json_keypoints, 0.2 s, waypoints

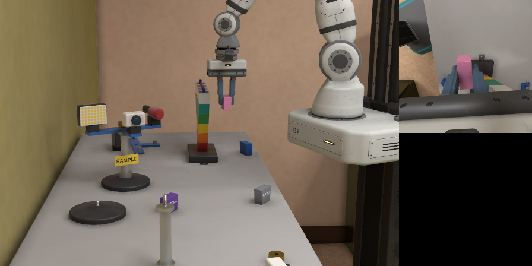R 321 -189 209, 0 1 -100, 95 -31 0, 21. Base. Camera 1187 1431 533, -42 -88 -22, -90 43 0
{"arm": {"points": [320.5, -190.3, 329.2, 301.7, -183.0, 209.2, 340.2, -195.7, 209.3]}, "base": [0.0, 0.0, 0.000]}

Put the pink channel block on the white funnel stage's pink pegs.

{"arm": {"points": [301.4, -241.0, 363.1, 291.4, -237.1, 243.1, 310.9, -244.5, 243.1]}, "base": [-0.2, 0.0, 0.000]}
